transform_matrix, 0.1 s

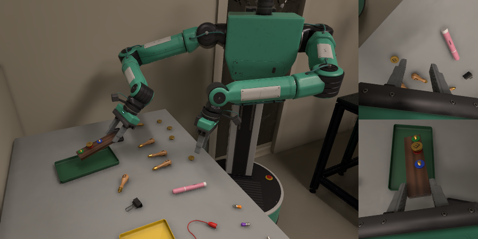R 549 -581 93, 38 -53 -76, -63 -75 20, 43. L 587 -223 105, 13 -22 -97, 95 -25 19, 46. Camera 1377 -167 642, -87 -15 -47, -17 99 0
right matrix: 0.671 -0.634 0.385 0.549 -0.405 -0.748 -0.526 -0.581 0.621 0.198 -0.758 0.093; gripper: 0.043
left matrix: 0.280 0.951 0.133 0.587 0.944 -0.247 -0.220 -0.223 -0.177 0.187 -0.966 0.105; gripper: 0.046

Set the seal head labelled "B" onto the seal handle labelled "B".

right matrix: 0.448 -0.853 0.269 0.538 -0.568 -0.503 -0.651 -0.649 0.691 0.139 -0.710 0.083; gripper: 0.033
left matrix: -0.129 0.986 0.102 0.569 0.978 0.143 -0.151 -0.237 -0.163 0.080 -0.983 0.091
